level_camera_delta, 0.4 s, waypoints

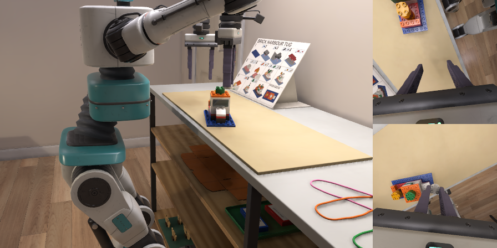R 135 184 1063, 0 100 -2, -33 -1 -94, 24. L 59 214 1368, 0 100 0, -100 0 -1, 70. Base. Camera 1204, 0 29 96, 100 -1 0

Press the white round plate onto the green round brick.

R486500582501462500489 L499499499499501501500 B500500500
